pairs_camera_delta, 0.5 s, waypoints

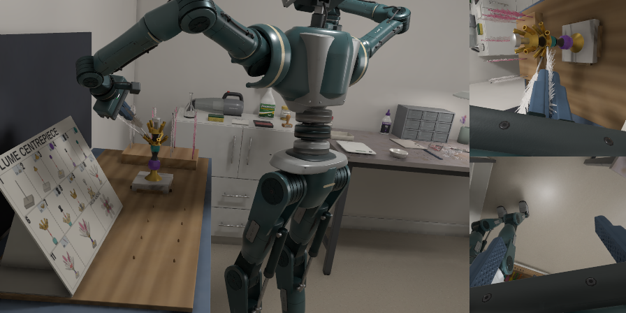R 408 -466 1792, -11 95 30, 74 -12 66, 110. L -305 -119 1155, 22 41 89, -31 89 -34, 1. Base. Camera 548, 11 -95 -30

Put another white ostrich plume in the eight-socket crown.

R: position x=+0 y=+0 z=+0 | L: position x=+1 y=+1 z=+3 rotation rx=+0.0 ry=-0.4 rz=-0.1 grip=-1 | base forward=+0 left=+0 turn_left=+0.0
